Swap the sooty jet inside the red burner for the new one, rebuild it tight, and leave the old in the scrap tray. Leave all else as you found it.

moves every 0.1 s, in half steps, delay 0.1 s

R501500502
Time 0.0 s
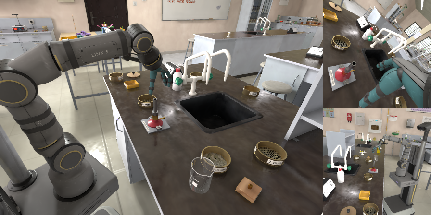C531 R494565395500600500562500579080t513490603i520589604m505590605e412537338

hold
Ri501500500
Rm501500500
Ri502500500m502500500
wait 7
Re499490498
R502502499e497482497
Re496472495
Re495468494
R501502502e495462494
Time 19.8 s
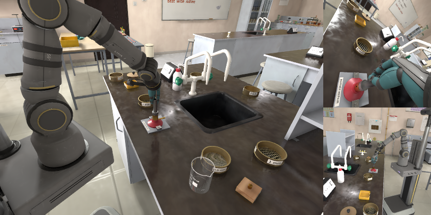C531 R488594416501600498520502598000t523537601i520546605m505550606e430500357

R509496495504352502500t491500500
R509496495503350503500t491499501
R510496494501350504500t491498501i500498500m500495498
R512496495501348504500t490497502i500499500m500496499
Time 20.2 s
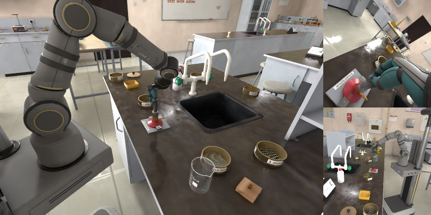C531 R487593416502600500434502576000t524537601i520545604m505547605e447508366

R513498497500348503500t490495502m500497499
R513498500500348503500t490495502i499500500m500497499
R511498501498348501500t489494502
R510498502497358503500m500497499
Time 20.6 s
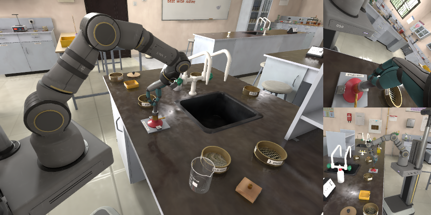C531 R488593415502600501400502502001t523534603i520547605m506549606e455517375

R507498505497378503500i500499500
R505500506497394503500t490495501
R502500506498412501500i500499500e511514507
R502500506498438501500
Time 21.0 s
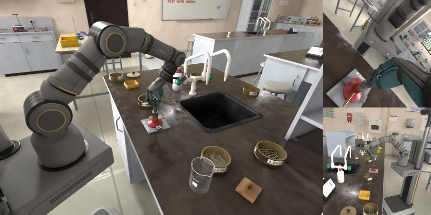C531 R489593414501600500415501448002t522533603i520547606m506550607e456521379

Rt490495501
hold
R501498507501496502500
hold
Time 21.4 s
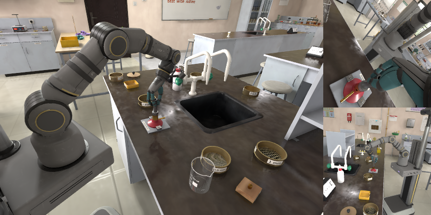C531 R489593414501600500427500431006t521531603i520547606m506551607e457522379

Rt492498501
hold
Ri500499499m500495498
R498500504500506500500t493498500i500502499m500499498
